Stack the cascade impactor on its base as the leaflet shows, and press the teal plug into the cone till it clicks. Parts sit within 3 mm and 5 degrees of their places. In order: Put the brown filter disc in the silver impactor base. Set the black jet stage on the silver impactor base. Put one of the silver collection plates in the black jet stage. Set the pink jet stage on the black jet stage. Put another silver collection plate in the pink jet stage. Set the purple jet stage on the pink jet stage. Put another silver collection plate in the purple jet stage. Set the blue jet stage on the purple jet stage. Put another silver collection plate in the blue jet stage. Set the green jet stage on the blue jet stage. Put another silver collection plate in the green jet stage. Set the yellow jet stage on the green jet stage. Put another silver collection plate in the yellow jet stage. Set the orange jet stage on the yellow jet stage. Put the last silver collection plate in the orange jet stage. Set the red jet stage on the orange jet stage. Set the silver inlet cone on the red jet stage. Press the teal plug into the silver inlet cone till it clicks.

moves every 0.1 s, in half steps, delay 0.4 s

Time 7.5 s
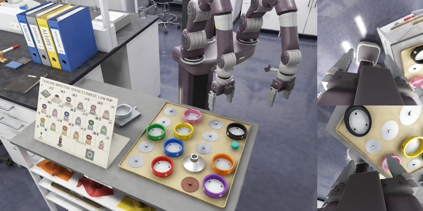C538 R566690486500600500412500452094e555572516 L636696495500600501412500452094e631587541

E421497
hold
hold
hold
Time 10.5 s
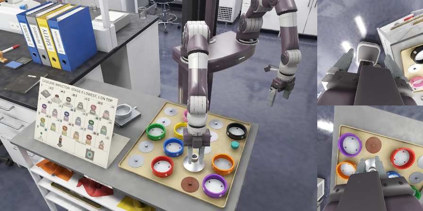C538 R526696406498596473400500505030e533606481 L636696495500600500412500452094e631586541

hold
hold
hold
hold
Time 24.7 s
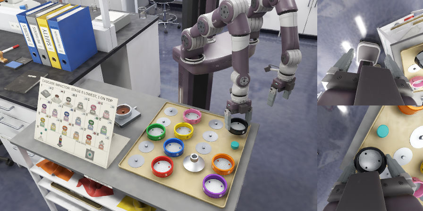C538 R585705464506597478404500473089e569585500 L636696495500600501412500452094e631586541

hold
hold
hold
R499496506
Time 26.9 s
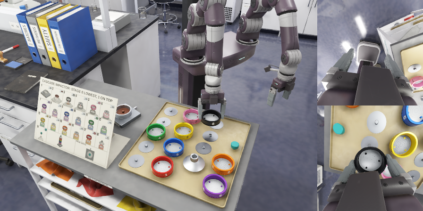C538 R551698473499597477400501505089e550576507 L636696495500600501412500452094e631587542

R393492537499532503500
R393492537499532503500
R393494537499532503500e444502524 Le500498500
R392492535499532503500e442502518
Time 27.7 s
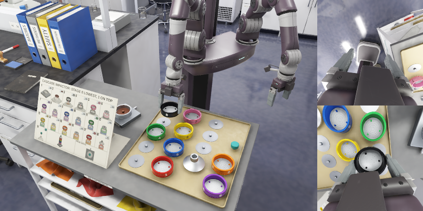C538 R507696487490597480412500547089e524575520 L636696495500600500412500452094e631587542

R439490520500518504500
R444494517498516501500
R443494515498516501500
R441494519498518501500
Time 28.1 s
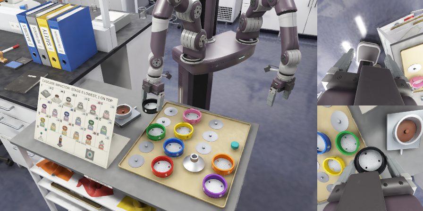C538 R482695494485597483425501567089e510574522 L636696495500600501412500452094e631587541

R439494520501518502500
R433494521503520501500e474514514 Le499500498
R418494524503524501500e474524519
R416504532504526502500
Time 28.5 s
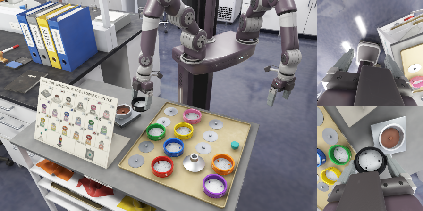C538 R470694497482597483434501575089e502574523 L636696495500600501412500452094e631587541

R432508524502520503500
R462518515498512501500
R485510507
hold
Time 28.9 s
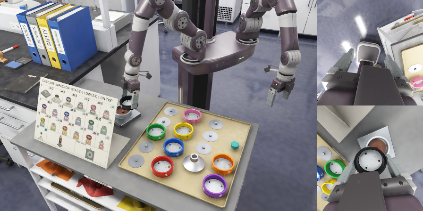C538 R454694502480597488447500585089e495577526 L636696495500600500412500452094e631587541

hold
hold
hold
hold
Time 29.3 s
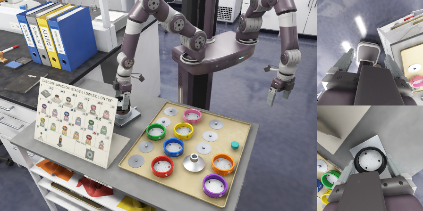C538 R446697505479597489454500589089e489581527 L636696495500600500412500452094e631587542

R501496502
hold
R503494501
hold
R503496501
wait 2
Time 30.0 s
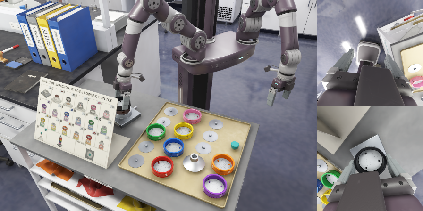C538 R446697505479597489454500589089e490581527 L636696495500600501412500452094e631587541

R504508502
R507522503
R507524503
R504516502
R504506502
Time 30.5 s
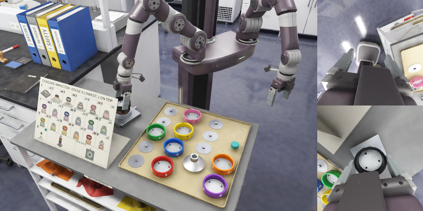C538 R447697505479597489454500589089e490581527 L636696495500600501412500452094e631587542

R504502502500500500514
hold
hold
hold
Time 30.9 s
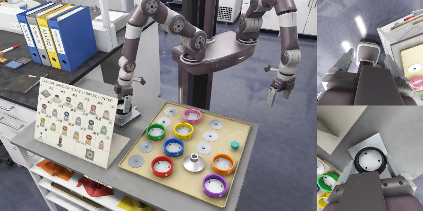C538 R447702505479597489454500589089e487585526 L636696495500600501412500452094e631587542

hold
hold
R501478502
R501454502
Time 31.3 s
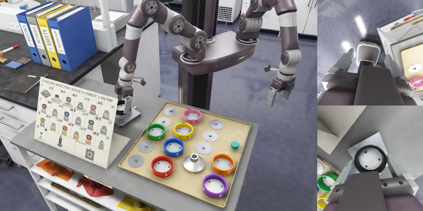C538 R448703505479597489454500589094e487585525 L636696495500600500412500452094e631587541

R509430499502498499500
R521418496503496498460
R551438487506490494460
R579472478506486491460
R593504474507484488469
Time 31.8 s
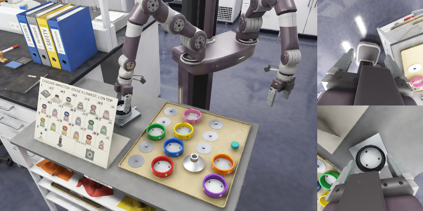C538 R448699505479597489454500589094e489582527 L636696495500600501412500452094e631587541

R594524473507482488500
R593536474507482488500
R594542476507482488500
R595542478509482487500
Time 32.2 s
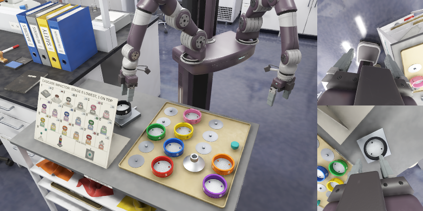C538 R458686502482598491448498585052e500573528 L636696496500600500412500452094e631587541

R592542477507482488500
R587546480507484488500
R576548482505486490500
R555544489503490493500
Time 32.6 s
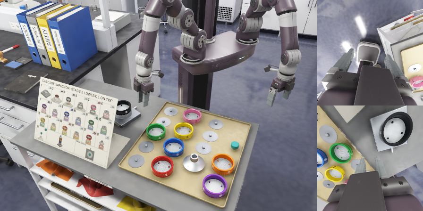C538 R477693496491599495437498578030e505574520 L636696495500600500412500452094e631587541

R528534496
R513520501501498497500
hold
hold
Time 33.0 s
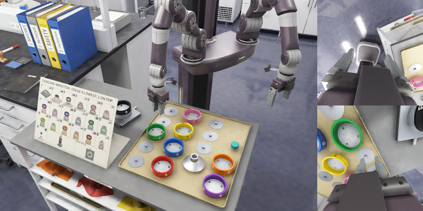C538 R495703491498600500429498570030e508580508 L636696495500600500412500452094e631587541

hold
hold
R501514502
R503530501
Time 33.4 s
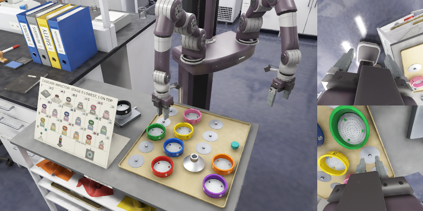C538 R498708490500600501427499568030e508584504 L636696495500600500412500452094e631587542

R503534501
R501528502
R502514503
hold
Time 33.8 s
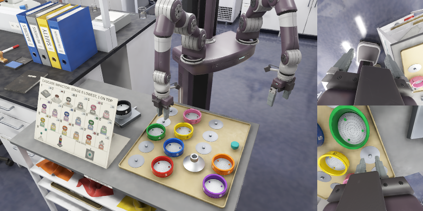C538 R499710490500600501427499568030e508585503 L636696495500600500412500452094e631587541

hold
hold
R501498502500500500476
hold
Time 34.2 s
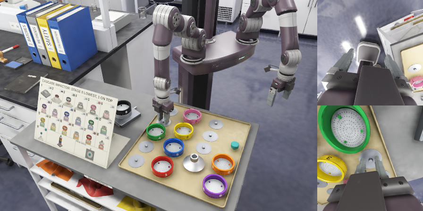C538 R499716490500600501427499568030e506590499 L636696495500600501412500452094e631587542

hold
R499498503
R499490503
R499472503
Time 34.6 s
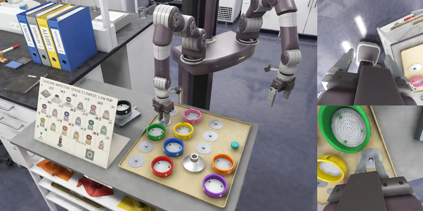C538 R499716490500600501427499568025e506590499 L636696495500600501412500452094e631587542

R501452502
R501436502
R501444502
R499470503
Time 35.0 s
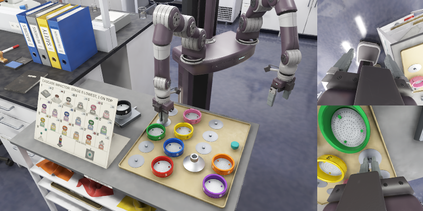C538 R499715490500600501427499568012e506590500 L636696495500600501412500452094e631587542

hold
hold
hold
R496480505498502501500
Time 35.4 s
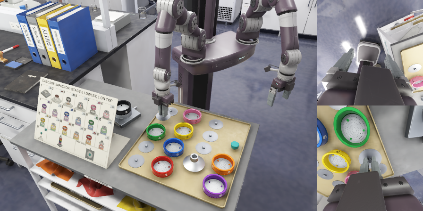C538 R499704490500600501427499568012e510580506 L636696495500600501412500452094e631587541

R485462507
R458458515500508500500
R431464522502514499500
R415474526500516500500
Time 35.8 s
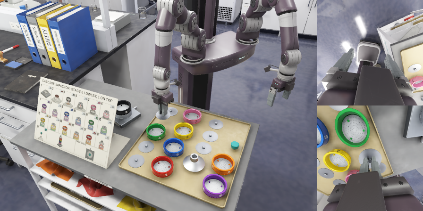C538 R499703489500600501427499568012e510580507 L636696495500600501412500452094e631587541

R408484530501518502500
R406488531501518502500
R408490530501518502500
R408490530501518502500
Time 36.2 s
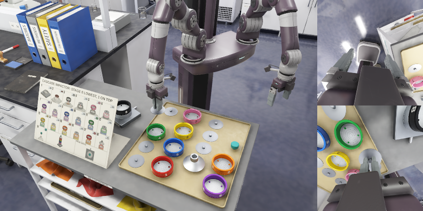C538 R490696492501600500431500572012e508576514 L636696495500600501412500452094e631587542

R408492530501518502500
R409496529499516503500
R416502528499516503500
R441512519501512502500
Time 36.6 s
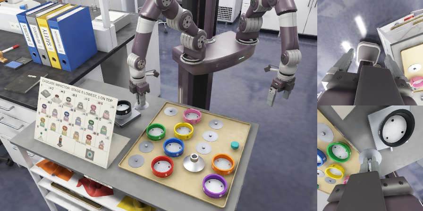C538 R471693498501600500441500580012e499577521 L636696495500600501412500452094e631587541

R467520511501506502500
R487514506
hold
hold
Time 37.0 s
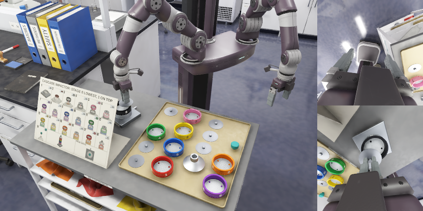C538 R452692504501600500451501587012e490582525 L636696495500600500412500452094e631587541

hold
hold
R501514502
R501530502
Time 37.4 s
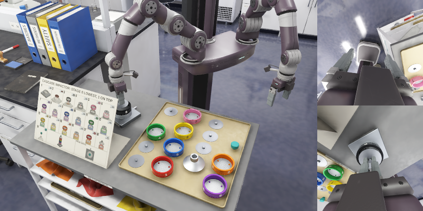C538 R447695505501600501453500588012e487585525 L636696495500600501412500452094e631587541

R501534502
R501530502
R501516502
R502504503498500501514
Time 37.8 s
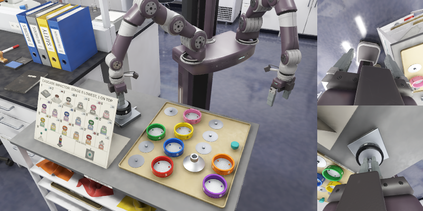C538 R447697505501600501453500588012e486586525 L636696495500600500412500452094e631587541

hold
R501500502500500500500
hold
hold
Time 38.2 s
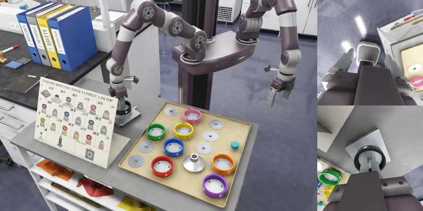C538 R447703505500600501453500588013e483590524 L636696495500600500412500452094e631587541

hold
R501474502
R506452501
R537444498499500503500
R569452494499500506540
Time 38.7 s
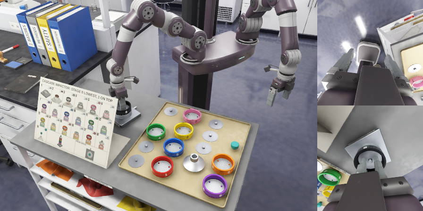C538 R447703505500600500453500588026e483590524 L636696495500600501412500452094e631587541

R593474490497500507540
R604494488494500506540
R608504488494500506528
R610508490496500505500
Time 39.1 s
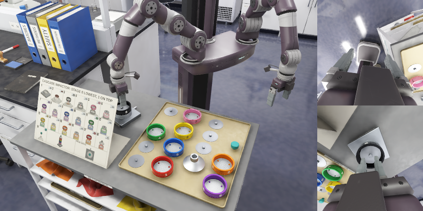C538 R450695505499600500453500588026e488584525 L636696495500600501412500452094e631587541

R610510490496500505500
R611510489495500503500
R613510487495498503500
R615512491495498503500
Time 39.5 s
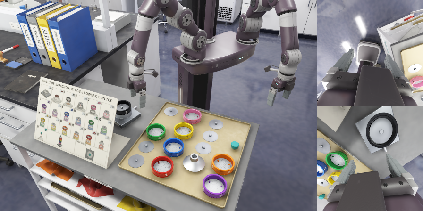C538 R471693502493600497454499589094e501575523 L636696495500600501412500452094e631587541

R616516495496500505500
R611514496496500505500
R607514493496500505500e574520524 Le500498500
R604514493495500503500e564516507 Le500498500
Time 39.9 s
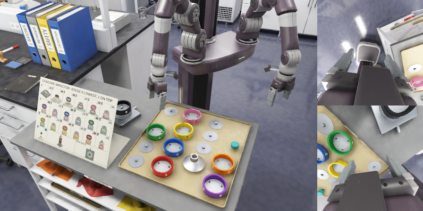C538 R493695499488599495453499588094e514572520 L636696495500600501412500452094e631587541

R602518492495498503500e558516494 Le500498500
R594522492498498504500e555518482 Le500498500
R569526496498500501500e543522478 Le500498500
R540528500
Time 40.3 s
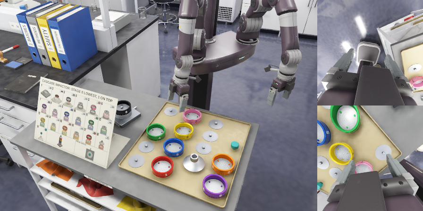C538 R517698496482598492454498589094e534577526 L636696495500600500412500452094e631587541

R517518501499500498500
R506506501
R502500503
hold
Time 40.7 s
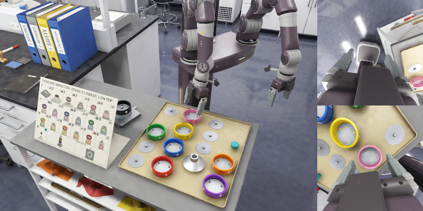C538 R535702494478597490454499589094e545582524 L636696495500600501412500452094e631587541

hold
hold
R492500498
R485504498
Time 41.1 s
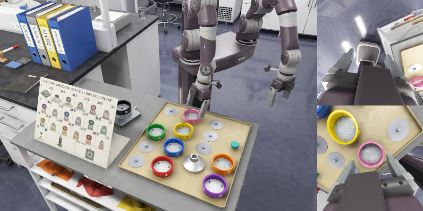C538 R538705494478597490454499589094e546584523 L636696495500600500412500452094e631587541

R486518500
R491530501
R497534502
R499530503
R499518503
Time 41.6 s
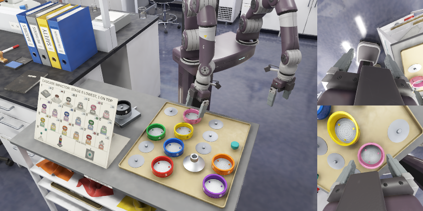C538 R536706494479597490453499589094e545584523 L636696495500600501412500452094e631587541

R499504503
hold
hold
hold
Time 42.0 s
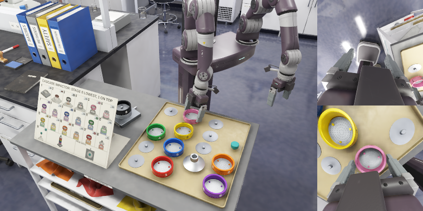C538 R535713493478597490454499589094e545591521 L636696495500600501412500452094e631587541

R501498502500500500487
hold
hold
hold
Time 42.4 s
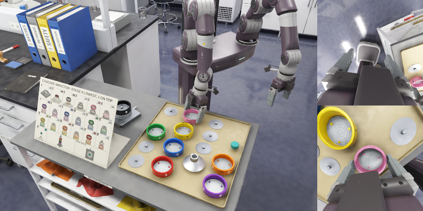C538 R535713493478597489454499589094e545592521 L636696495500600501412500452094e631587541

R499490503
R499472503e499474498 Le500498500
R500450500500500500490e499454503 Le500500500
R500434500e499440510 Le500502500
R501440502498500501500e499450510 Le500504500
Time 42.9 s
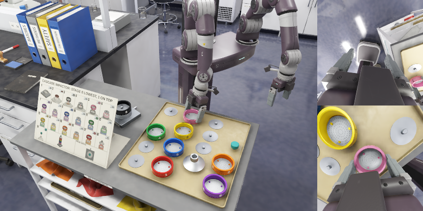C538 R535713493478597489454499589088e545592521 L636696495500600501412500452094e631587541

R501468502e500474507
hold
hold
hold
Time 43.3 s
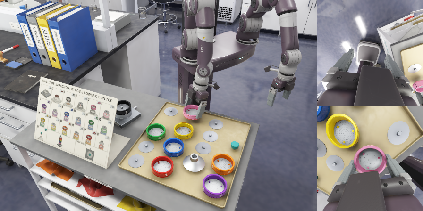C538 R535704493479597490454499589088e544583522 L636696495500600501412500452094e631587541

hold
hold
R477490505
R453486508
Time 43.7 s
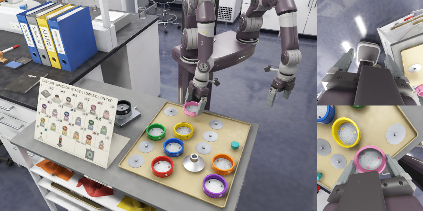C538 R535701493478597489454499589088e545580523 L636696495500600501412500452094e631587541

R427484511
R409482513500500500500
R400478514
R397478513
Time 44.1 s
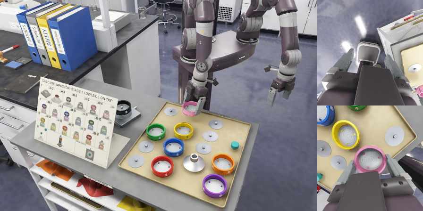C538 R531700494479597489453500588088e543580524 L636696495500600501412500452094e631587541

R397478513499500503500
R395478514
R395476514
R397478513499500503500
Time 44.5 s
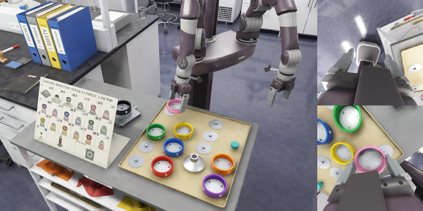C538 R512697496480597489453500588088e533577526 L636696495500600500412500452094e631587541

R410480512
R428482510
R434482509499502503500
R435484510
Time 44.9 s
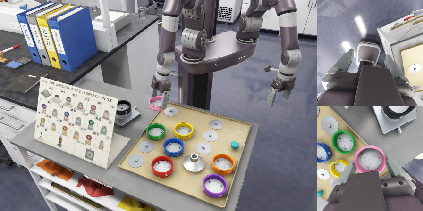C538 R489693499480597489453500588088e519573525 L636696495500600501412500452094e631587541

R437486509499500503500e474504512 Le499498498
R436484507e488512522
R438482511499500503500
R421476510
